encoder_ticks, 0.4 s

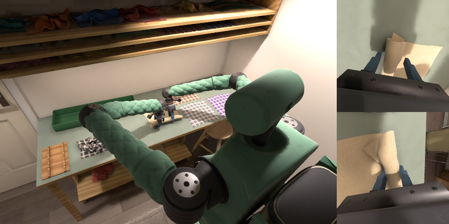R joints 80 35 -105 84 105 -84 -38, 764 -174 29, -44 4 -90, -89 8 44, 34. L joints 87 19 -113 95 72 -63 -13, 780 -53 35, 19 -1 -98, 98 -9 19, 63. Torso joints 703. Base. Camera -77 426 1045, 61 -41 -68, -52 -85 4
2963,2445,857,3006,3244,1087,1611,34,3040,2264,759,3124,2871,1327,1903,63,703,0,0,2048

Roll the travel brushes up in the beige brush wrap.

2940,2400,863,2894,3374,955,1548,32,3041,2268,731,3190,2640,1339,2069,61,702,0,0,2048
